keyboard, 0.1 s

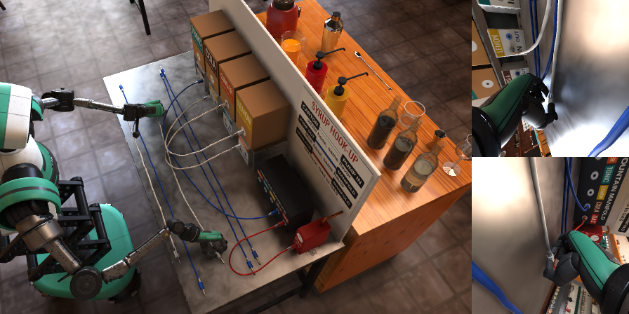R -68 1389 482, 36 67 -64, 80 13 59, 4, tips 17 34 107, 18 62 108, 6 44 74, -10 40 66, -21 39 59. L -390 1389 1198, -19 68 71, -98 -12 -15, 4, tips 17 -34 107, 18 -63 108, 6 -44 74, -10 -40 66, -22 -39 60. Base. Camera 2192, 0 83 56, 100 0 0

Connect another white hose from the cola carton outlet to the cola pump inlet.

R> x4 thumb 1 5 -4 index 2 -4 -3 middle 0 0 -2 little 0 0 -1 L> x4 thumb 1 -9 -4 index 1 6 -4 middle 0 0 -2 ring 0 0 -2 little 1 0 -2
